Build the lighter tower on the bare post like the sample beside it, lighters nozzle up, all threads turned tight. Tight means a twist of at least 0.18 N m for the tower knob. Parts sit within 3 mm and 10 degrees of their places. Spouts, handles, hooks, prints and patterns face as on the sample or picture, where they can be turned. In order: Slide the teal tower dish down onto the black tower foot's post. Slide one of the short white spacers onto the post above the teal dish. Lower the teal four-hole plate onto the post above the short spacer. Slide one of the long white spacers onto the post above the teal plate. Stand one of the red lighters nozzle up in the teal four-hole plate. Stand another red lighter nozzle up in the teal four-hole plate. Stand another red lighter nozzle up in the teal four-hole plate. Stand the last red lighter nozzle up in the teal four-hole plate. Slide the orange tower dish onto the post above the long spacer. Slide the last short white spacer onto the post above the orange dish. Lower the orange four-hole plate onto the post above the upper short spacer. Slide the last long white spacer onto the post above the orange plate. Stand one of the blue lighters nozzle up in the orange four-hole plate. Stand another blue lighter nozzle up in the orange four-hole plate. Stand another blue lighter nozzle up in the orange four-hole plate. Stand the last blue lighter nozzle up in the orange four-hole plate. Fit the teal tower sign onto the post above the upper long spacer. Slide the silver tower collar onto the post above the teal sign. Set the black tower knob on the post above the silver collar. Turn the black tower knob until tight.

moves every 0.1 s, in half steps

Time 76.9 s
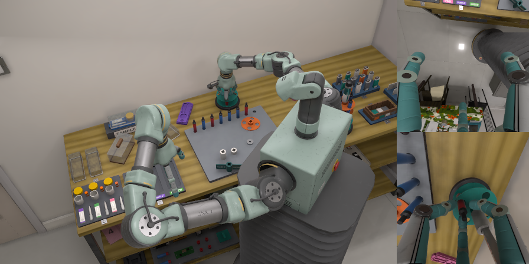C547 R512835624498599515507486599028t500478646i519511646m481511646e574759581 L459741432501600500558500581142t500582647i571459647m429459647e456708367

R502438498
R502450498
R502470498
hold
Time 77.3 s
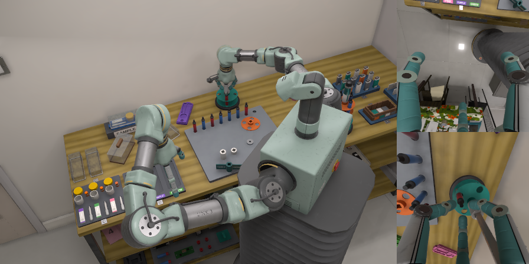C547 R512826624498599515507486599029t500478646i519511646m480512646e576755582 L459741432501600500558500581142t500582647i571459647m429459647e456708367

hold
hold
B500500503
B500498512
